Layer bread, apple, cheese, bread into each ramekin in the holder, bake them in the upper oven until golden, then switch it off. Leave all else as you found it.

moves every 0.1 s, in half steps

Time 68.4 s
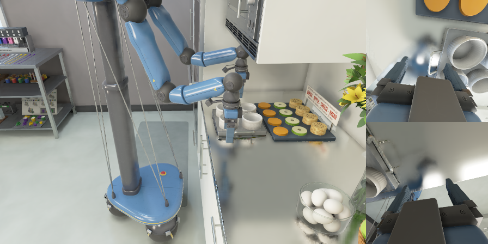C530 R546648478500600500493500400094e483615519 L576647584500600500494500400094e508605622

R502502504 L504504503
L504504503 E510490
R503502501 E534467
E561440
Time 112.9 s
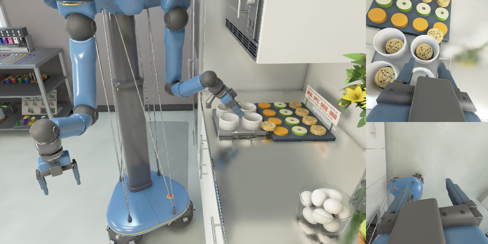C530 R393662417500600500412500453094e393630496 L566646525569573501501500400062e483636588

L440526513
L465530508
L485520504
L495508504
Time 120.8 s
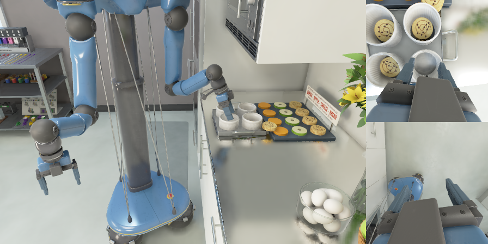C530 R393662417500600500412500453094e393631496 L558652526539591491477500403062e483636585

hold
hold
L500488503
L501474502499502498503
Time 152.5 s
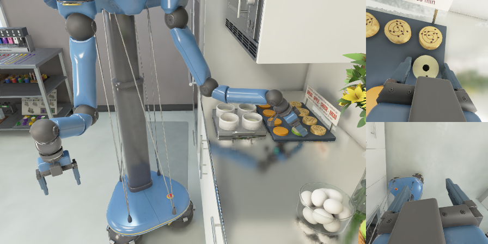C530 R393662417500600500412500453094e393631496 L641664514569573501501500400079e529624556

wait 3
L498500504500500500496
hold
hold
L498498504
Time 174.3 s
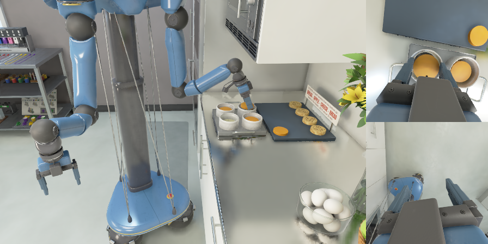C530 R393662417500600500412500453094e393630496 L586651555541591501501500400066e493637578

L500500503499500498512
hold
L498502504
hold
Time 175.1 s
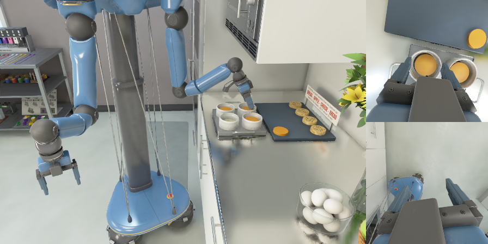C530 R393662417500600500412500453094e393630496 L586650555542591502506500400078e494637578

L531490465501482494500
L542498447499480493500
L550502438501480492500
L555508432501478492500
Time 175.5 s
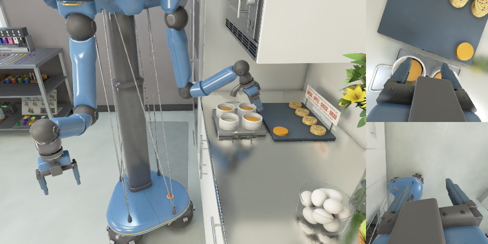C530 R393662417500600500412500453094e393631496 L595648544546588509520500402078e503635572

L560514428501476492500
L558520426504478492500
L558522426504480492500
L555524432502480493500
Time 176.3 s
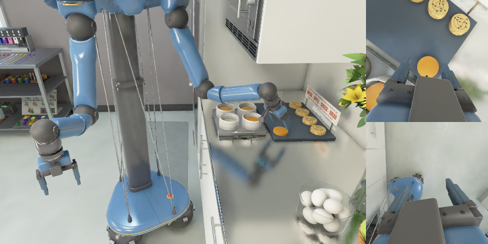C530 R393662417500600500412500453094e393631496 L617657516549583527548500412078e525624551

L503504497
L498500504
hold
hold
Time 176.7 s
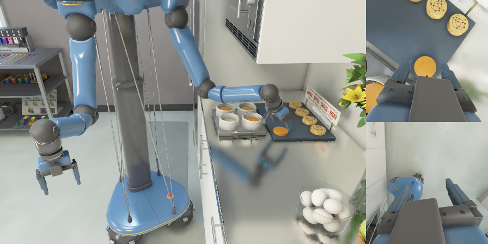C530 R393662417500600500412500453094e393631496 L618657515549583528549500413078e526624551

hold
L498518501
L498534501
L497536503
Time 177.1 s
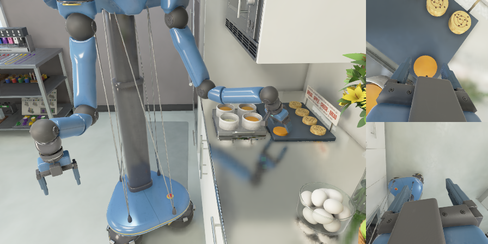C530 R393662417500600500412500453094e393631496 L618661515549583528549500413078e525624551

L497528503
L497516503
hold
hold
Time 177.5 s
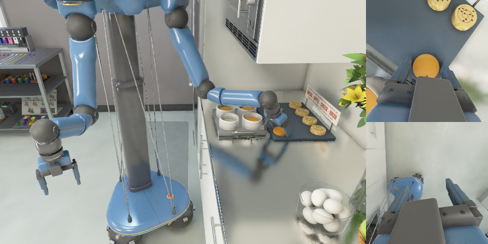C530 R393662417500600500412500453094e393631496 L618665515549583528549500413078e525625551

L500500503500500500486
hold
hold
hold
hold
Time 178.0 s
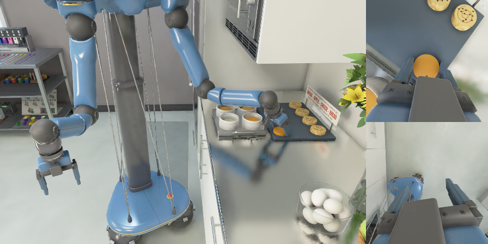C530 R393662417500600500412500453094e393631496 L618665515549583528549500413066e525624551

hold
L497496503
L494480502500504500500
L488462505500508500500
L472450507500512500500
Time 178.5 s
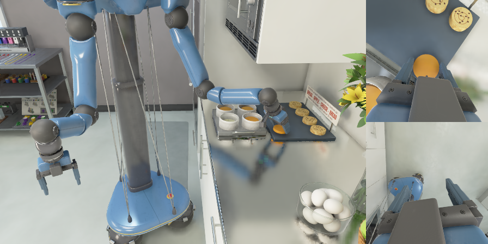C530 R393662417500600500412500453094e393631496 L617661515550583526546500411066e524625552

L454446507500516500500
L436446511500518500500
L420450516500518500500
L407460519500518500500
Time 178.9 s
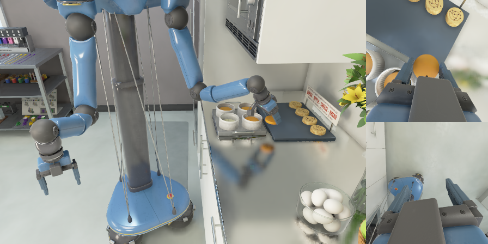C530 R393662417500600500412500453094e393631496 L604649516553583519534500406066e515630557

L398472524500518500500
L394486528500520500500
L391496528500520500500
L394504528501518502500
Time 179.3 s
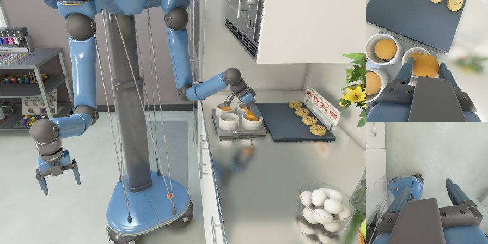C530 R393662417500600500412500453094e393631496 L584644520555583511521499402066e499636569

L399510526501518502500
L411518524500518500500
L424524521500516500500
L446528516500512500500
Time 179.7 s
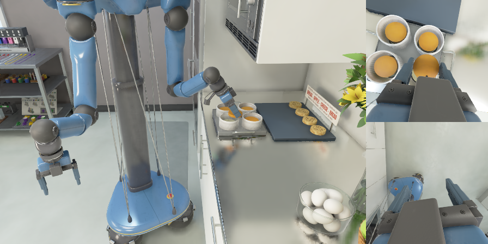C530 R393662417500600500412500453094e393630496 L562647526556582503506500400066e485636584

L468528511500510500500
L487520506
hold
hold
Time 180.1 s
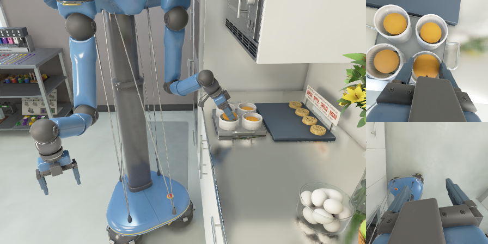C530 R393662417500600500412500453094e393630496 L558651527557582501502500400066e482636590

hold
L498502504500502500512
hold
hold
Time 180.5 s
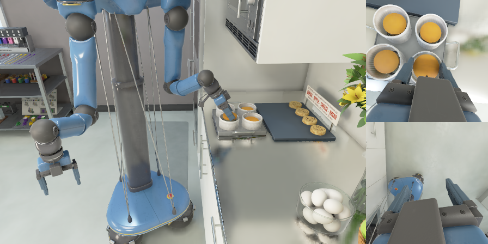C530 R393662417500600500412500453094e393630496 L558651527557582501501500400066e482636590

hold
hold
hold
L500498503
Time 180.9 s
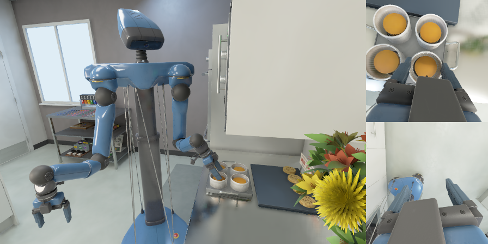C517 R360656405500600500403500477094e380625481 L547645470555582486476500403078e489630550

L505484504
L512470507500500503500
L533466509
L557470514500500503500
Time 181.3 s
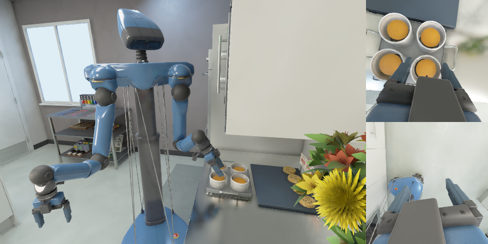C517 R360656405500600500403500477094e380625481 L551639471554583487476500403078e490630546

L576478518502498504500
L587486524502498504500
L597496526500500503500
L603502528500500503500
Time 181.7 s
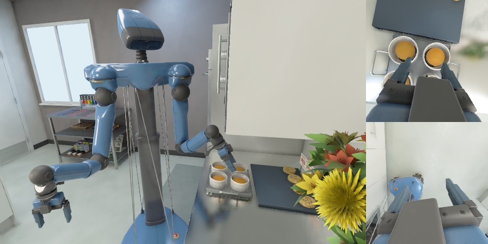C517 R360656405500600500403500477094e380625481 L569636474551585487476500403078e495631536

L606508531501500506500
L608512529
L608514529500500503500
L606516531502500504500
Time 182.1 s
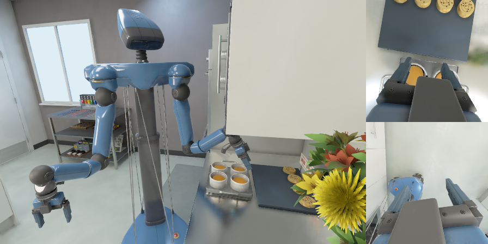C517 R360656405500600500403500477094e380625481 L593638480548587488476500403078e507629529

L606518531502500504500
L606520528502500504500
L606522528502498504500
L606522528499498504500
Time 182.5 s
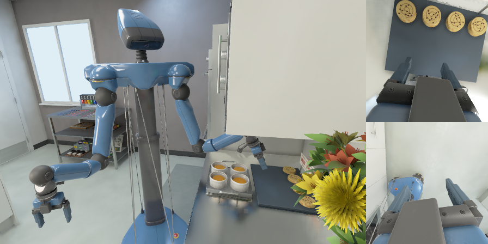C517 R360656405500600500403500477094e380625481 L616641487545589489476500403078e523625525

L605522529499500504500
L603522528502500504500
L604524527
L604524527500500503500
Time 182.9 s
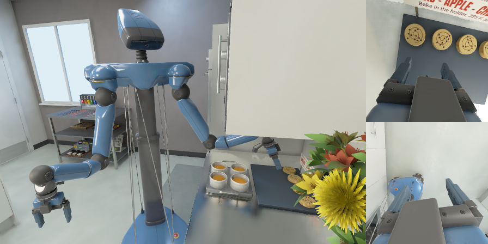C517 R360656405500600500403500477094e380625481 L640646493542590490476500403078e541616524

L596522525500500503500
L585520523500500503500
L569518518
L551512512502500501500
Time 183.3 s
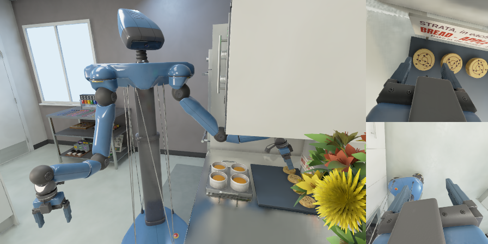C517 R360656405500600500403500477094e380625481 L658650498540591490476500403078e557604525

L525508506
hold
hold
hold
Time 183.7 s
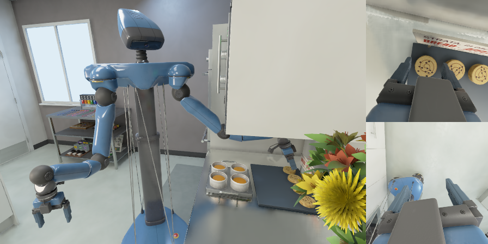C517 R360656405500600500403500477094e380625481 L663651499539591491476500403078e560600524

hold
hold
L496520502
L492538504
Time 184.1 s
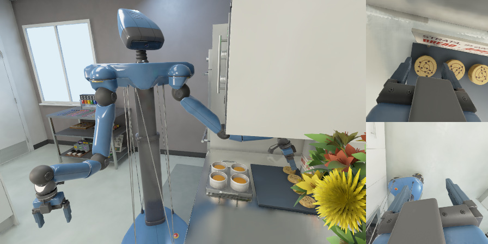C517 R360656405500600500403500477094e380625481 L663652498540591491476500403078e560600524

L492542504
L495534504
L496520502
hold
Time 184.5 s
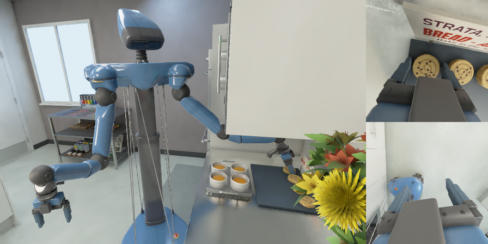C517 R360656405500600500403500477094e380625481 L662660499540591491476500403078e560601524

hold
L498500503500500500483
hold
hold
hold
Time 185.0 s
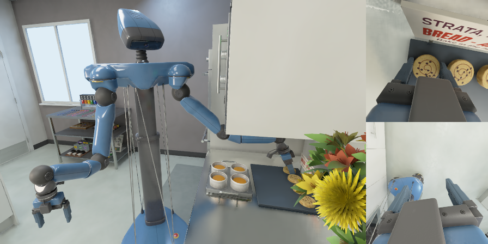C517 R360656405500600500403500477094e380625481 L662660498540591491476501403066e560601524

hold
hold
L498500503498500499497
hold
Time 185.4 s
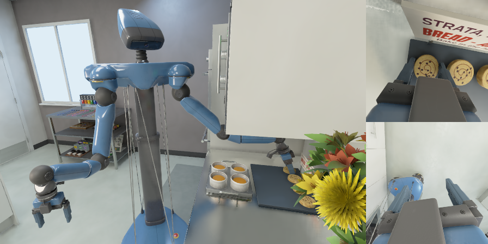C517 R360656405500600500403500477094e380625481 L662660498540591490476500403061e560601524

hold
hold
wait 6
L495496504
L492480504
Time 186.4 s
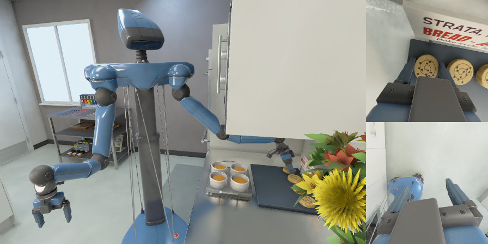C517 R360656405500600500403500477094e380625481 L662659499540591490476500403060e559602525

L486464502
L464458498
L435462497
L412466495
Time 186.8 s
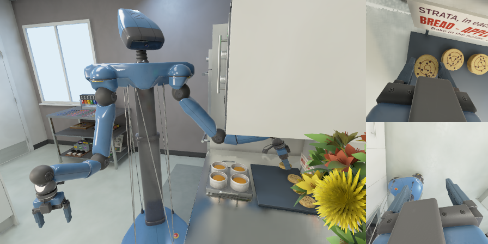C517 R360656405500600500403500477094e380625481 L652650498540591490476500403060e552608525

L399470493
L391474493
L390480494500500503500
L390484491
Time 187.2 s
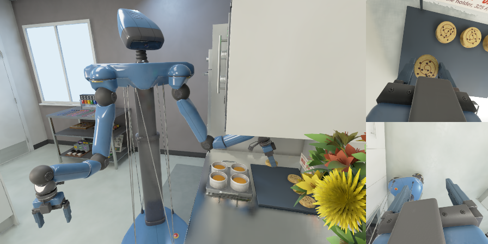C517 R360656405500600500403500477094e380625481 L629644495540591490476500403060e535620526

L390486491
L389488493
L389492493
L387496492
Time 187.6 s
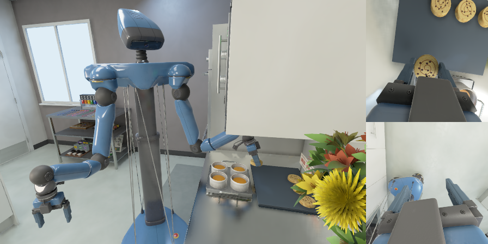C517 R360656405500600500403500477094e380625481 L604641493540591490476500403060e518627528

L390500491
L400506494
L416512496
L442522498
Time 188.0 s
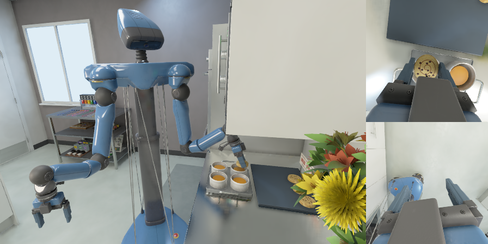C517 R360656405500600500403500477094e380625481 L584642491540591490476500403060e502630533

L467526501
L488518503
L498508503
hold
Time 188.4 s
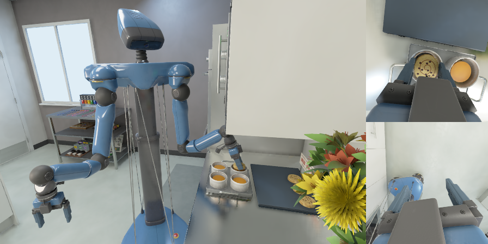C517 R360656405500600500403500477094e380625481 L582645491539591490476500403060e497631536

hold
hold
L500500503500500500518
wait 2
L499502504
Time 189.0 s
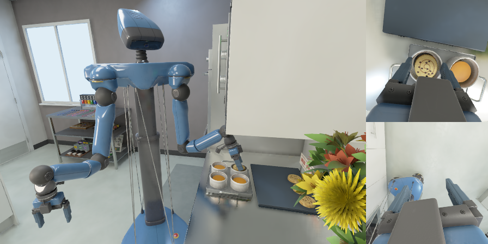C517 R360656405500600500403500477094e380625481 L582645490539591491476500403078e498631536

hold
L502494504
L509486501
L527484497
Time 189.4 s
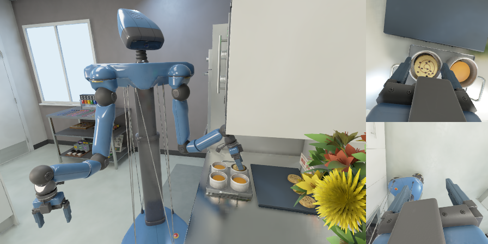C517 R360656405500600500403500477094e380625481 L582644490539591490476500403078e499630535

L548486493
L567492490
L581496487
L592498486
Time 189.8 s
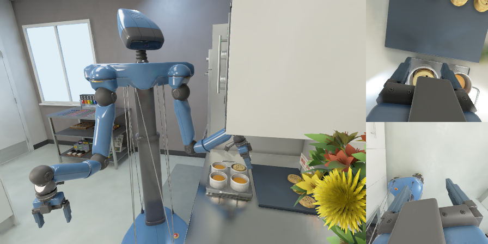C517 R360656405500600500403500477094e380625481 L596641488539592491476500403078e511629529

L599502483
L605506482
L607510482
L609514483
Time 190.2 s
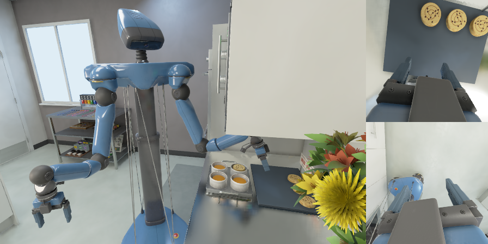C517 R360656405500600500403500477094e380625481 L619642483539592491476500403078e529622522

L606518483
L602520483
L596522484
L587522487
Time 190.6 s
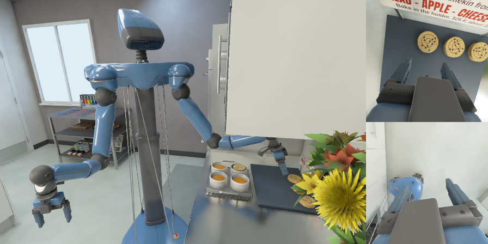C517 R360656405500600500403500477094e380625481 L642647479539592491476500403078e546611517

L575520488
L561518490
L546514494
L523508499
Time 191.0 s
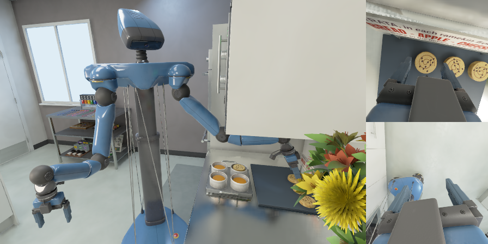C517 R360656405500600500403500477094e380625481 L656650476539592491476500403078e558600514

hold
L496500502
hold
L498504503
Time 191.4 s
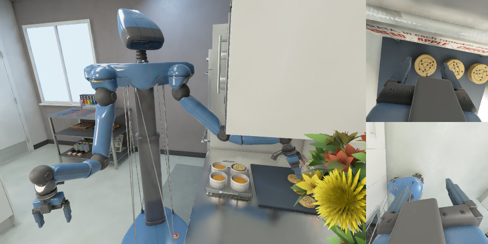C517 R360656405500600500403500477094e380625481 L657650476539591490476500403078e558599514

L496522505
L495538504
L495540504
L495532504
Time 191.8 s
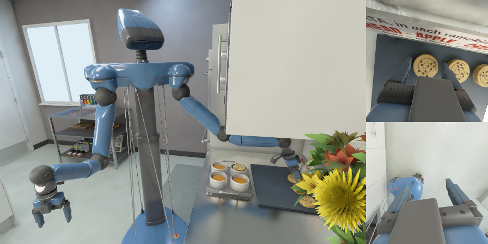C517 R360656405500600500403500477094e380625481 L657657476539591491476500403078e558600514

L496518505
hold
hold
L495500504498500499482
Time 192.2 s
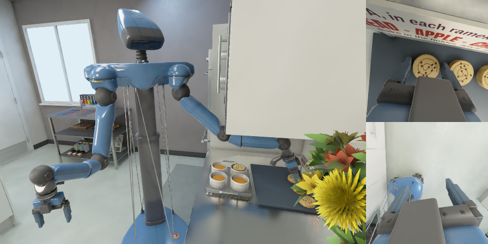C517 R360656405500600500403500477094e380625481 L657659476539591490476500403078e558599514

hold
L498500503
hold
hold
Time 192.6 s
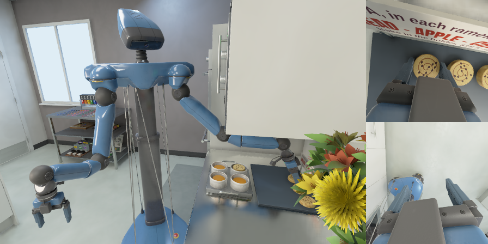C517 R360656405500600500403500477094e380625481 L657660476540591490476500403064e558600514

hold
hold
hold
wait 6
L495496504
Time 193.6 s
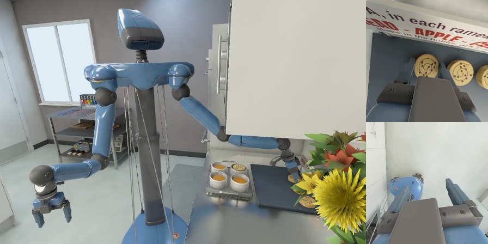C517 R360656405500600500403500477094e380625481 L657660476540591490476500403061e558600514

L493482502
L489466502
L471460499
L449462495
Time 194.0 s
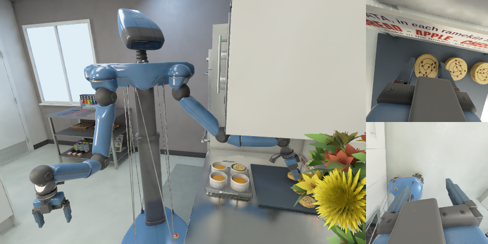C517 R360656405500600500403500477094e380625481 L654653476540591490476500403061e555603514

L429466492
L418468490
L408474487
L401478487
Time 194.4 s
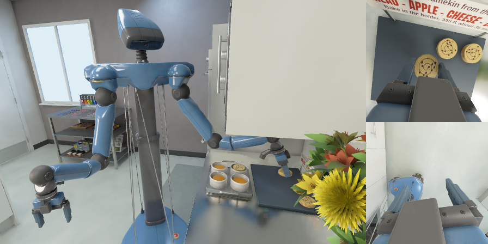C517 R360656405500600500403500477094e380625481 L637646473540591490476500403061e543613515

L393480487
L391482487
L389486486
L389490486
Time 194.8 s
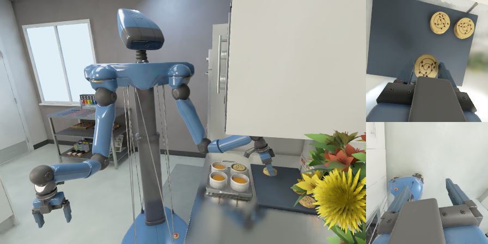C517 R360656405500600500403500477094e380625481 L617642469540591490476500403061e528622517

L392494485
L393498487
L399502488
L407506489
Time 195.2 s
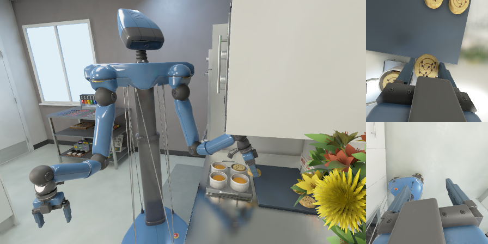C517 R360656405500600500403500477094e380625481 L591640465540591490476500403061e514627521

L418510490
L431516492
L454524496
L473526500
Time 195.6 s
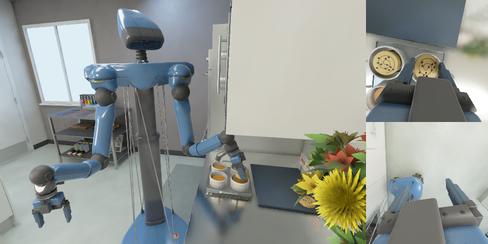C517 R360656405500600500403500477094e380625481 L576643463540591490476500403061e505629525

L486518502
hold
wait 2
L500500503500500500517
hold
